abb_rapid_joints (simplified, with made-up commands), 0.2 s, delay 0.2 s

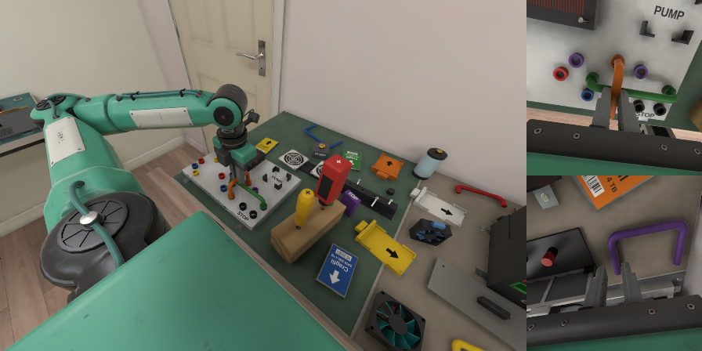R joints 96 38 -103 43 -94 89 -82, 768 -523 51, -1 -26 -97, 100 -5 0, 20. L joints 90 88 -80 141 98 -96 -125, 345 365 81, 0 0 -100, 2 -100 0, 10. Torso joints 482. Base. Camera 114 55 475, 51 48 -71, 68 -73 0
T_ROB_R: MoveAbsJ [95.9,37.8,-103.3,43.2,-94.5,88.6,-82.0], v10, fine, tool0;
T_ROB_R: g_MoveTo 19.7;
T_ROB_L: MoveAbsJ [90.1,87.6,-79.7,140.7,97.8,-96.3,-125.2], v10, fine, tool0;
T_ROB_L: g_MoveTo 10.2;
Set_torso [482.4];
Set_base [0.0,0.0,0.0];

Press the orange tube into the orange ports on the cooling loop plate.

T_ROB_R: MoveAbsJ [95.9,37.8,-103.3,43.1,-94.5,88.7,-82.0], v10, fine, tool0;
T_ROB_L: MoveAbsJ [89.1,88.0,-80.3,140.8,96.6,-95.2,-125.7], v20, fine, tool0;
T_ROB_L: g_MoveTo 0.2;
Set_base [0.0,-0.1,0.0];
